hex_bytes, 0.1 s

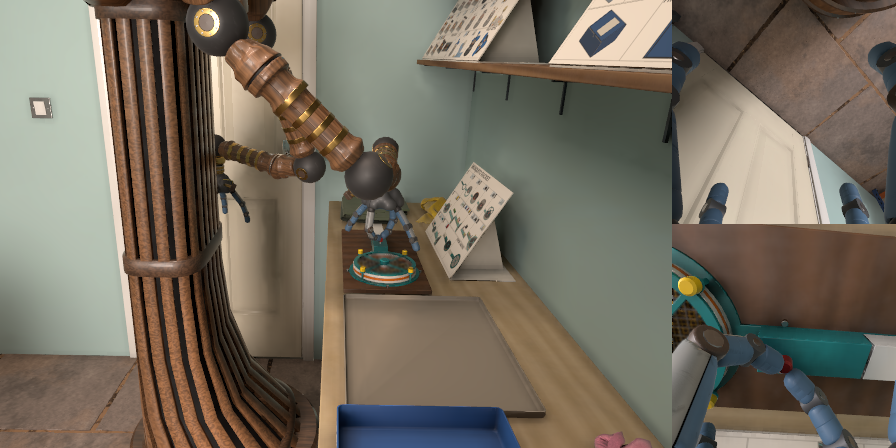R 153 551 1532, 0 100 0, 65 1 76, 9, tips 0 -14 163, 132 0 168, 0 14 163, -131 0 169. L -441 611 1898, 0 100 0, -1 0 -100, 195, tips 0 110 179, 110 0 179, 0 -110 179, -110 0 179. Base. Camera 611, 1 31 95, 100 -2 0

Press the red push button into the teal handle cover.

8027FF815800800800FFF800800800800800800800800800800800800800800800800800800000800800800800800800800800800800800800800800800
